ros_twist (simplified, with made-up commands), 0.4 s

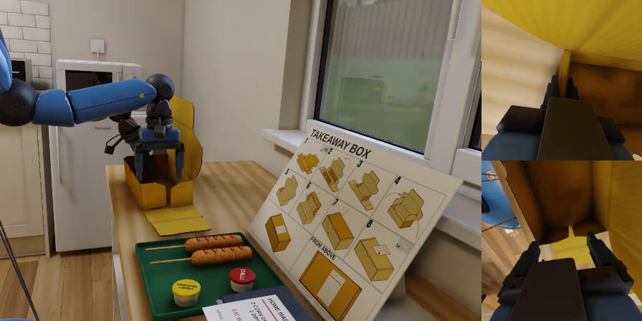R 545 -113 100, 2 0 -100, 100 2 2, 94. L 569 145 33, 47 1 -88, 3 -100 0, 16. Base. Camera 373 -1096 417, 36 89 -26, 93 -36 7

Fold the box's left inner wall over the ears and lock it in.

right_twist: {linear: {x: 0.025, y: 0.000, z: -0.051}, angular: {x: 0.00, y: 0.01, z: 0.00}}
right_gripper: {position: 0.080}
left_twist: {linear: {x: 0.001, y: -0.001, z: -0.002}, angular: {x: 0.00, y: 0.00, z: 0.00}}
left_gripper: {position: 0.012}
cmd_vel: {linear: {x: 0.000, y: 0.000}, angular: {z: 0.000}}
